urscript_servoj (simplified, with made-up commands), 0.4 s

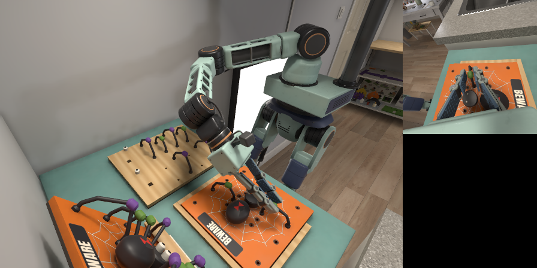R joints 35 100 88 86 127 -66 -72, 507 273 61, -28 71 -64, 93 36 0, 21. Torso joints 417. Camera 848 439 486, -50 -66 -57, -80 60 2
servoj([0.6188, 1.7487, 1.5440, 1.5031, 2.2089, -1.1557, -1.2489])
rq_move(216)
set_torso([0.417])

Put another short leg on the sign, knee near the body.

servoj([0.6215, 1.7351, 1.5536, 1.5106, 2.2176, -1.1614, -1.2383])
rq_move(217)
